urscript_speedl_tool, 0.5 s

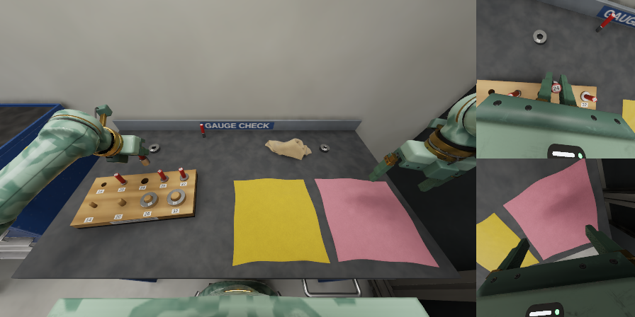R 432 366 227, 1 100 -1, 97 -1 -25, 110. L -314 382 349, 2 84 54, 100 -1 -3, 14. Base. Head 0 50. Camera 1346, 0 77 64, 100 0 0

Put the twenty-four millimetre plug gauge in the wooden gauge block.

speedl(in_tool([0.000, 0.000, 0.000, 0.00, 0.00, 0.00]), a=5) # right
rq_move(0) # right
speedl(in_tool([-0.086, -0.041, 0.033, 0.02, -0.01, -0.02]), a=5) # left
rq_move(255) # left
set_base([0.000, 0.000, 0.000])
set_head([0.00, 0.00])
